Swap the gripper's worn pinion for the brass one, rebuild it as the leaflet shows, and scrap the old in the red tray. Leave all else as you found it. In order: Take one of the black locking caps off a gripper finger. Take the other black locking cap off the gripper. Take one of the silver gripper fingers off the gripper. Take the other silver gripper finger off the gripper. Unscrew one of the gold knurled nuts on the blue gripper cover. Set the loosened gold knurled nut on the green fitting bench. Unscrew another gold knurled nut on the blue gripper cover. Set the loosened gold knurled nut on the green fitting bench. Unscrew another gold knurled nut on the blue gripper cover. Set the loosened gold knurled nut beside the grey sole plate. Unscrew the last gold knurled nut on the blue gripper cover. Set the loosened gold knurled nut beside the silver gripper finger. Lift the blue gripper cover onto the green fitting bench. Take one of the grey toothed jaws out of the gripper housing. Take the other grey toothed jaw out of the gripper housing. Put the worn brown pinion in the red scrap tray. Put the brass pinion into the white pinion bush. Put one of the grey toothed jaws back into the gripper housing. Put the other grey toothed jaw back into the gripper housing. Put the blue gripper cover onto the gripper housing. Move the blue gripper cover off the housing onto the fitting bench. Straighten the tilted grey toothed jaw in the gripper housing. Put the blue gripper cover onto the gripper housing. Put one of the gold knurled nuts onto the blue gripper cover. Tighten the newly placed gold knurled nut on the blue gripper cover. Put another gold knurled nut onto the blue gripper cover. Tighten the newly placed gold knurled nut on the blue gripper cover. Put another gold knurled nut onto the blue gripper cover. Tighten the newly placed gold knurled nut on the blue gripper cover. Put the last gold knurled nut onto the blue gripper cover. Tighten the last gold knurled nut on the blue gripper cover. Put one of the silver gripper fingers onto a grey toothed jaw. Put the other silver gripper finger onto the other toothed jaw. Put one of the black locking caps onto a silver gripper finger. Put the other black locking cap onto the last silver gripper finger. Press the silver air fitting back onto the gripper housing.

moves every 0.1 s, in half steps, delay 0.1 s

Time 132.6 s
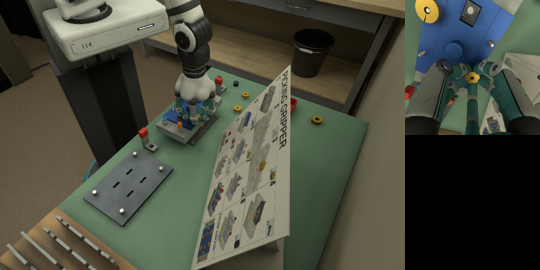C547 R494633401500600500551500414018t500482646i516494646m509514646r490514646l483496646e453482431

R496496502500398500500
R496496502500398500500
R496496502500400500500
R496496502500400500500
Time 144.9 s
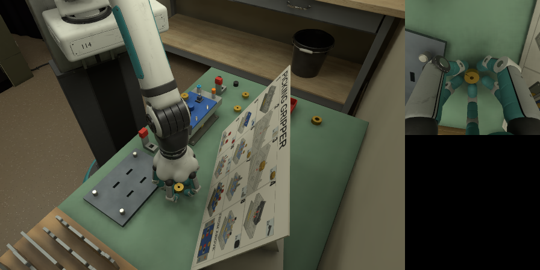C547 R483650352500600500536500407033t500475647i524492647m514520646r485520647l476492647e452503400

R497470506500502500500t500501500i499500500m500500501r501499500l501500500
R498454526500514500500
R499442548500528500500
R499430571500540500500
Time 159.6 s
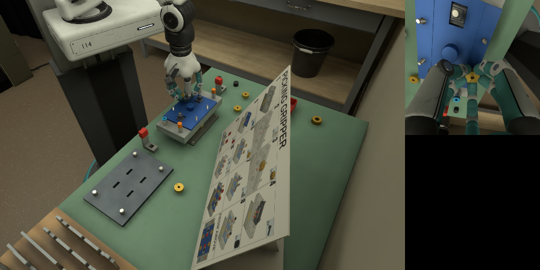C547 R484633426500600500457500590018t500482646i516494646m510514646r490513646l484494646e449477443

R497498500500444500500t500499500i500499500m501500500r500501500l499501500
R497498500501474499500i500499500m501500500l499500500
R497496500501510499500t500499499i500500499m501500499r500501499
R497494500500546500500i501500499m501500499l499500499
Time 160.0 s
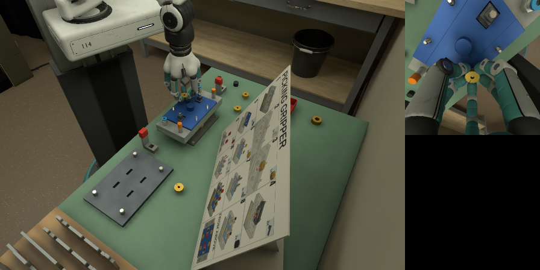C547 R484633426500600500431500572022t500480647i518494646m512515647r488515647l481494647e448477443

R499494501500572500500t500497499i504499499m502503499r499503499l497499499
R499494501500588500500t500497500r498503500l497499499
R497496500500598500500m501502500
R497498500500602500500i501500501m501502501l499500501
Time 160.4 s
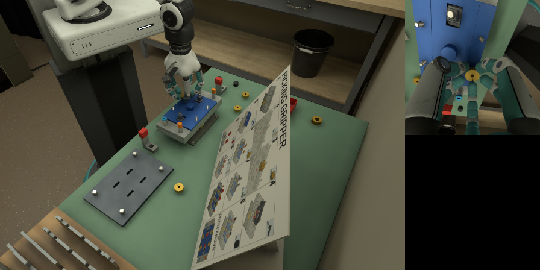C547 R484632426500600500481500598028t500478646i521493645m514517646r487518646l479493646e447476443

R499498499500602500500l499500501
R499498499500600500500i500500501m500501500
R497500500500600500500
R497500500500600500500
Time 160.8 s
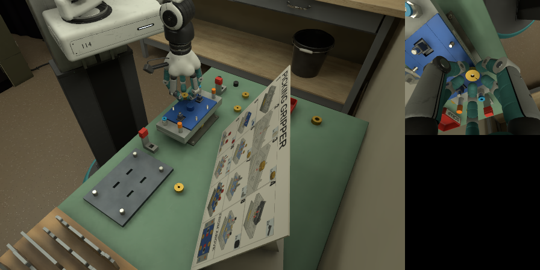C547 R484632426500600500556500583030t500477646i522493646m514518647r486518646l478493647e447476443

R497498500500602500500
R497498500500602500500
R497498500500600500500
R499498501500600500500
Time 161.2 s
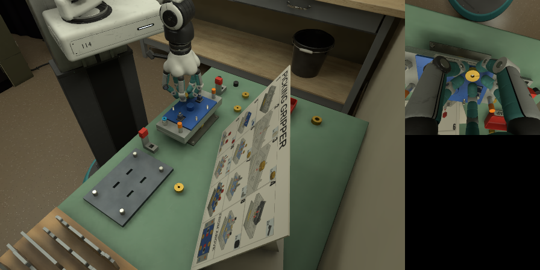C547 R484632426500600500598500519030t500477646i522493646m514518646r486518646l478493647e447476443

R499498501500602500500
R497500500500602500500
R499500499500600500500
R499498499501600499500
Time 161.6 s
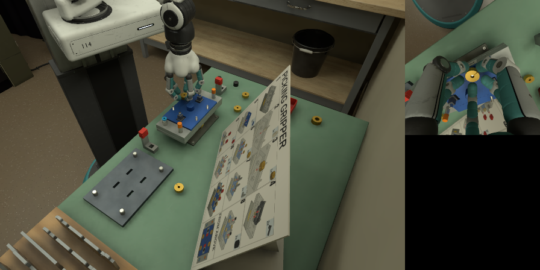C547 R484632426500600500583500445030t500477646i522493646m514518646r486518646l478493647e447476443

R497498500501602499500
R497498500500602500500
R497500500500600500500
R497500500500600500500
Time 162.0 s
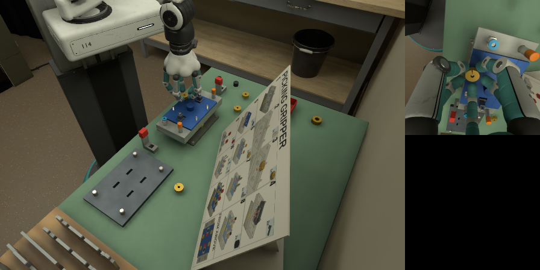C547 R484632426500600500520500402030t500477646i522493646m514518646r486518646l478493647e447476443

R497500500500600500500
R497502500500600500500
R497504500500602500500
R497504500500594500500t500503500i498501500m498498500r502498500l503501500
